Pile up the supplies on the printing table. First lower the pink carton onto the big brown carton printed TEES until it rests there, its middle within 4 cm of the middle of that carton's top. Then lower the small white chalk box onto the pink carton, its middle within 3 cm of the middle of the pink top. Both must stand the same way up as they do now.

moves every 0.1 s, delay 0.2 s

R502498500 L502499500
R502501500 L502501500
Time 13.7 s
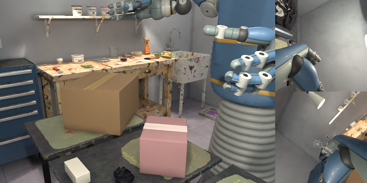C517 R473481541410514458458497591153t526483696i537667699m507668700r478668694e523401601 L549511387401492488492460591153t526517696i537333699m507332700r478331694e629405427

R502508500e498511497 L502508500e498512499
R502517500e498520496 L501517500e498522498
R501526500e497528495 L501526500e497530497
R501526500e497529494 L501527500e496532497
R502525500e497528495 L502525500e496530498
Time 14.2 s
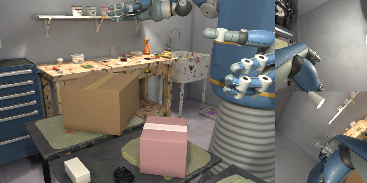C517 R473484541410514459458497591153t526483696i537667699m507668700r478668694e523404601 L549515387401493488492460591153t526517696i537333699m507332700r478331694e629408427

R502522500e499526497 L502523501e498527499
R503520501e500524500 L502520501e500524500
R502515501e502521503 L502515501e502519502
hold
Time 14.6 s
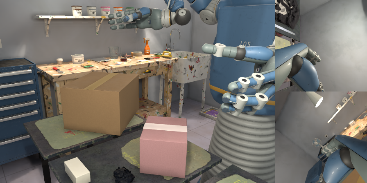C517 R473494541410514459458497591153t526483696i537667699m507668700r478668694e522414600 L549525387401492488492460591153t526517696i537333699m507332700r478331694e628418426

hold
hold
hold
hold
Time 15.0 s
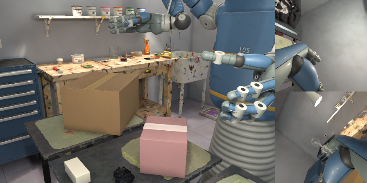C517 R473498541410513458458497591153t526483696i537667699m507668700r478668694e523418601 L549529388401492488492460591153t526517696i537333699m507332700r478331694e629422427

hold
hold
Ri501500500r500495501
Ri503500500m502500500r499464498
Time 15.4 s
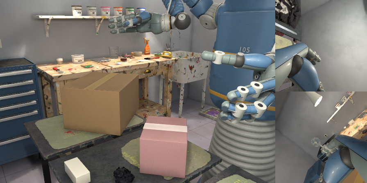C517 R473498541410514459458497591153t526483696i537667699m507668700r478668694e523418601 L549529387401492488492460591153t526517696i537333699m507332700r478331694e629422427

R502498500i504500500m503500500r501410468
Rm503500500r503408429
Rm502500500r505444420
Rr503486448
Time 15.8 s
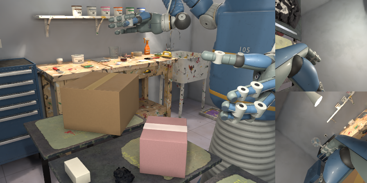C517 R473498541410514458458497591153t526483696i541667699m509668700r477596677e523418601 L549529388401492488492460591153t526517696i537333699m507332700r478331694e629422427

Rr501501483
Rr500500495
Rt501489496i498511496m497513498
Rt501481493
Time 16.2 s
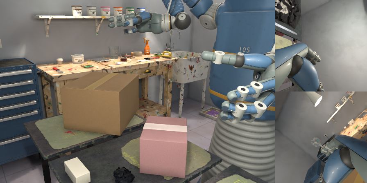C517 R473498541410514459458497591153t526482696i541667699m511668700r482565609e523418601 L549529387401492488492460591153t526517696i537333699m507332700r478331694e629422427

Rm497513497
Ri500505498m499512496
Ri500505498m499511497
Ri500505497
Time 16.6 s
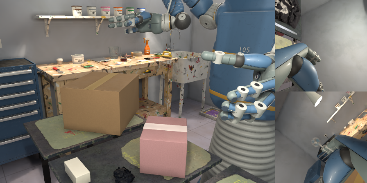C517 R473498541410514459458497591153t528465690i539676695m508682697r481565607e523418601 L549529387401492488492460591153t526517696i537333699m507332700r478331694e629422427

Ri500505497m500505499
Rm500505500
Ri500505498m500504500
Ri500505498m500504500
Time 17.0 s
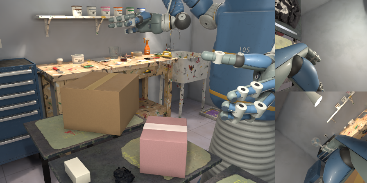C517 R473498541410514459458497591153t528464689i539677694m507693694r481565607e523418601 L549529388401492488492460591153t526517696i537333699m507332700r478331694e629422427

Ri500505498m500502499
Ri500505498
Ri500505498
Ri501505497
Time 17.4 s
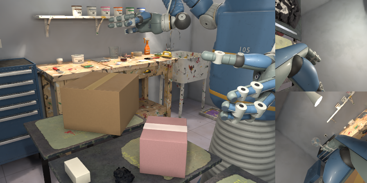C517 R473498541410514459458497591153t528464689i539682692m507698694r481565607e523418601 L549529388401492488492460591153t526517696i537333699m507332700r478331694e629422427

Ri501506497
hold
R503497500i500505497
Ri500504498
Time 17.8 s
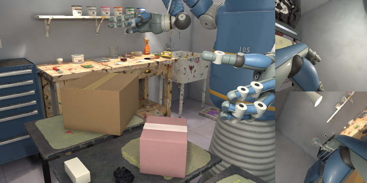C517 R473498541410514459458497591153t528464689i540686690m507698693r481565607e523418601 L549529387401492488492460591153t526517696i537333699m507332700r478331694e629422427

R503497500
Ri500505497
hold
hold
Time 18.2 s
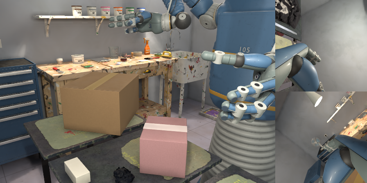C517 R474498541410514459458497591153t528464689i540689689m507698693r481565607e523418601 L549529387401492488492460591153t526517696i537333699m507332700r478331694e629422427

R506505492501499499500e507494477
R511514482503497498500e517486455
R518523469505494496500e530481432
R522530460508493494500e539480422
R524532457509492492500e537486430
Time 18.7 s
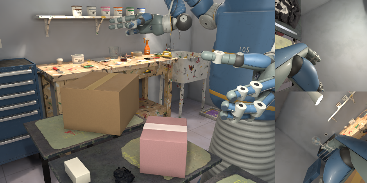C517 R475501537411516456455496589153t528464689i540689689m507698693r481565607e526415595 L549529388401493488492460591153t526517696i537333699m507332700r478331694e629422427

R523532458511491491500e524497450
R522533459512489489500e510504469
R522534457513487488500e503507479
R522536455513485487500e502506484
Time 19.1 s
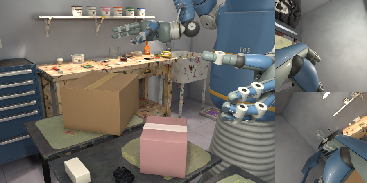C517 R484514520418528450446490583153t528464689i539688689m507698693r481565607e538411568 L549529387401492488492460591153t526517696i537333699m507332700r478331694e629422427

R523536453514484487500e501506487
R523536453515483487500
R523535453515483487500
R523536453515483486500
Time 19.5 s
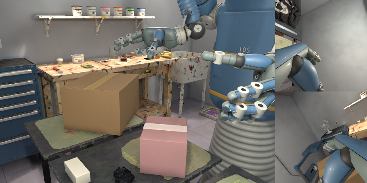C517 R492529503433548444431486571153t528464689i539688689m507698693r481565607e540413560 L549529387401493488492460591153t526517696i537333699m507332700r478331694e629422427

R522535452515483486500
R522535452515483487500
R522535451514483487500
R522536451513484488500
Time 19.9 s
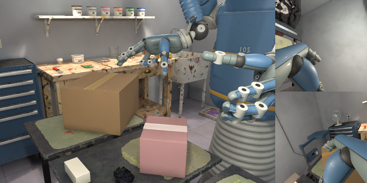C517 R501545485453568444416486553153t528464689i539688689m507698693r481565607e541415555 L549529387401492488492460591153t526517696i537333699m507332700r478331694e629422427

R522536451512485488500
R522537451511486489500
R522536451510487490500
R522536452509489492500
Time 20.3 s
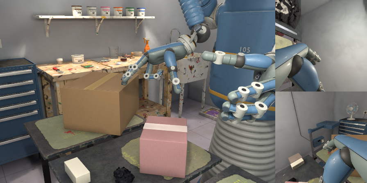C517 R511560467475583450406492534153t527464689i539688689m507698693r481565607e541420548 L549529387401493488492460591153t526517696i537333699m507332700r478331694e629422427

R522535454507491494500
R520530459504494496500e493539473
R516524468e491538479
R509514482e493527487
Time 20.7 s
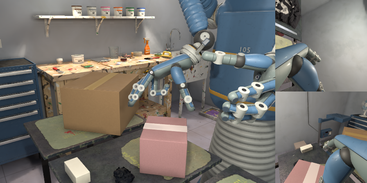C517 R520575449490591459402499521153t527464689i539688689m507698693r481565607e542430537 L549529387401493488492460591153t526517696i537333699m507332700r478331694e629422427

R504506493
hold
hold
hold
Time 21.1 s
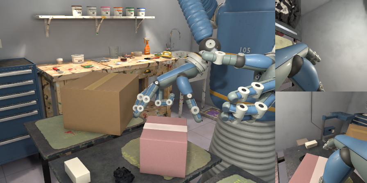C517 R523581441491591459402499520153t528464689i539688689m507698693r481565607e541439530 L549529387401492488492460591153t526517696i537333699m507332700r478331694e629422428

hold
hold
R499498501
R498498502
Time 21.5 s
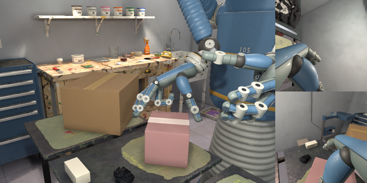C517 R523581442491591459402499520153t527464689i539688689m507698693r481565607e541439531 L549529387401492488492460591153t526517696i537333699m507332700r478331694e629422427

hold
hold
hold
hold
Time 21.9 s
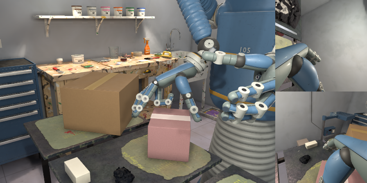C517 R522580442491591459402499520153t527464689i539688689m507698693r481565607e541439531 L549529387401492488492460591153t526517696i537333699m507332700r478331694e629422427

R504498512
R509498524
R514498538
R516498545
R517501547500500499500
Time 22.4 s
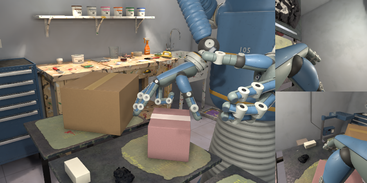C517 R524580447491591458402499520153t528464689i539688689m507698693r481565607e540438532 L549529387401492488492460591153t526517696i537333699m507332700r478331694e629422427

R516505544
R512515529
R506524513
R501530501
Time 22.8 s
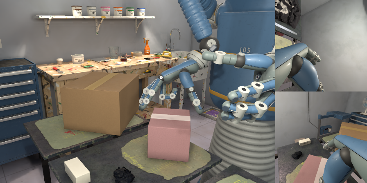C517 R530581463491590457402500519153t527464689i539688689m507698693r481565607e539434537 L549529387401492488492460591153t526517696i537333699m507332700r478331694e629422427

R499528498
R500516498
hold
hold
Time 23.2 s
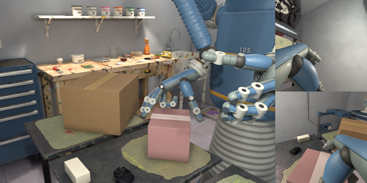C517 R531592463492591458402500520153t527463689i539688689m507698693r481565607e537441532 L549529387401492488492460591153t526517696i537333699m507332700r478331694e629422427

hold
hold
hold
hold
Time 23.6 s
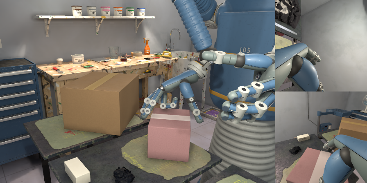C517 R531592463492591458402500520153t527463689i539688689m507698693r481565607e537443531 L549529387401492488492460591153t526517696i537333699m507332700r478331694e629422427

R500499502t499523509i502474511m504465506
hold
hold
Rt500508503i500499501
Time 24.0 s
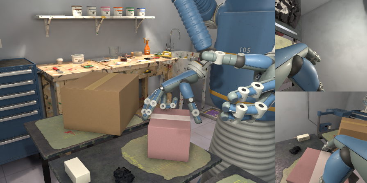C517 R531592463492591459402500520153t527475694i541673696m510677698r481565607e537443531 L549529387401492488492460591153t526517696i537333699m507332700r478331694e629422427

Rt500515504i500497501r500500499
Rt500526506i499491503m500493501r500500496
Rt500535507i499484505m500486502r500500495
Rt500536507i499481505m500482502r500500495
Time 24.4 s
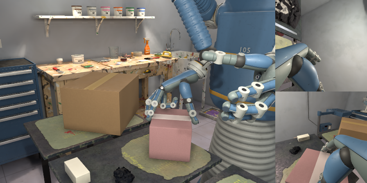C517 R531592463492591458402500520153t527481696i542668698m511667699r481565607e537443531 L549529387401492488492460591153t526517696i537333699m507332700r478331694e629422427

Rr500500495
Rr500500495
Rt501535506r500501495
hold
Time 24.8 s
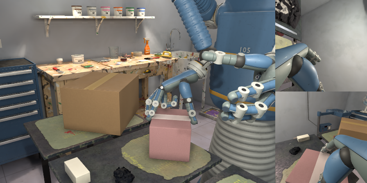C517 R531592463491590458402499520153t526484697i542666699m511663700r482565600e537443531 L549529387401492488492460591153t526517696i537333699m507332700r478331694e629422427

Rt503535506m500488500r500501496
Rr500501496
hold
Rr500502497
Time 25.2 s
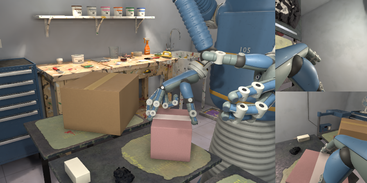C517 R531592463491590458402499520152t526485697i542664700m511661700r481566594e538443531 L549529387401492488492460591153t526517696i537333699m507332700r478331694e629422427

R499496501
R499489501
R499481501
R500475501
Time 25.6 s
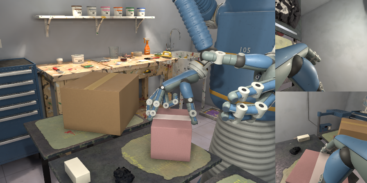C517 R531592463491591459402499520151t526485697i542663700m511661700r481568591e538443531 L549529387401492488492460591153t526517696i537333699m507332700r478331694e629422427

R501477502
R501484502
R500492502
hold
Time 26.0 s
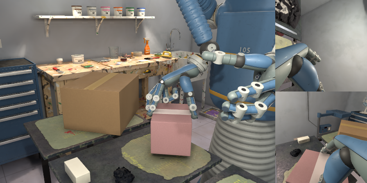C517 R531585463492591459402500520151t526485697i542663700m511661700r481568591e538437534 L549529387401492488492460591153t526517696i537333699m507332700r478331694e629422427

Rt504534506r500501499
hold
R500492505
R498483510
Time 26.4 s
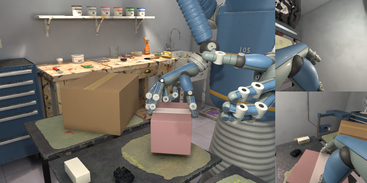C517 R531584463492591459402500520151t526486697i542663700m511661700r481569590e539436535 L549529387401492488492460591153t526517696i537333699m507332700r478331694e629422427

R496472517
R493462523
R492454528
R491449531
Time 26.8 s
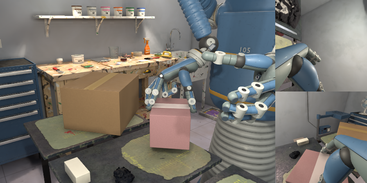C517 R530578467492591458402500520151t527486697i542663700m511661700r481569590e539432539 L549529387401492488492460591153t526517696i537333699m507332700r478331694e629422427

R489446533e499463554
R487446534
R484447535
R481449536
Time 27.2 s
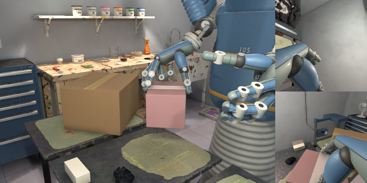C517 R526561478492590458402500520150t527486697i542663700m511661700r481569590e539417555 L549529387401492488492460591153t526517696i537333699m507332700r478331694e629422427

R477452537
R473455538
R469459539
R466462540
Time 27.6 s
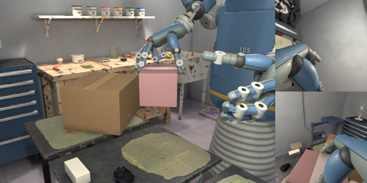C517 R519543491492590458402501519150t527486697i542663700m511661700r481569590e540405580 L549529387401492488492460591153t526517696i537333699m507332700r478331694e629423427

R462467540
R459471539e499505561
R455477538
R452483537
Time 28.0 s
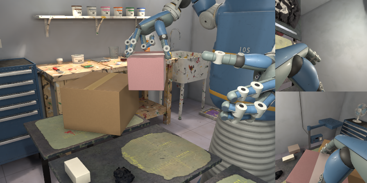C517 R506531505493590458402501519150t527486697i542663700m511661700r481569590e542400608 L549529387401492488492460591153t526517696i537333699m507332700r478331694e629423427

R450488536
R449492535
R449494534
R449496533t504532505m499488500e491518525
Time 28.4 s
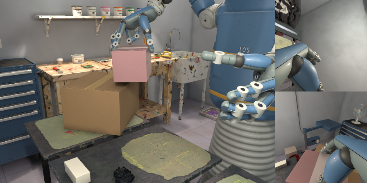C517 R488526518494590458402502518150t527486697i542663700m511661700r481569590e541405630 L549529388401492488492460591153t526517696i537333699m507332700r478331694e629423427

R448496533
R448496533
R450499532
R455504530
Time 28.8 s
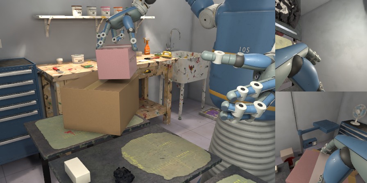C517 R469526531494590458402502518150t528486697i541663700m510661700r481569590e540412644 L549529388401492488492460591153t526517696i537333699m507332700r478331694e629422427

R464512524t501532505
R478519515e481519498
R490522507
R498519502
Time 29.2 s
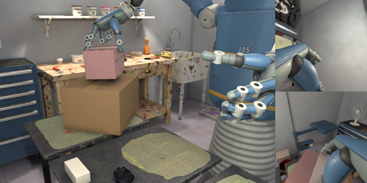C517 R452530541494590458402502518149t527487697i541663700m510661700r481569590e538418651 L549529388401493488492460591153t526517696i537333699m507332700r478331694e629423427

R501512500
R503505499
hold
hold
